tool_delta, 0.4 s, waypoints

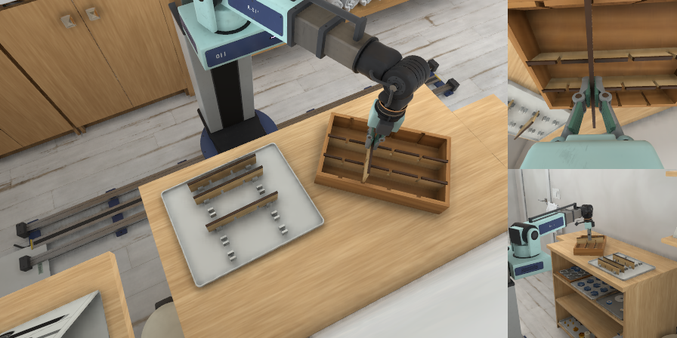R 291 731 465, -3 100 -6, 96 1 -30, 5. Base. Camera 831, -3 88 47, 100 4 0

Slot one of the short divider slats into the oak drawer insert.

R502500520499505500495 B500500500
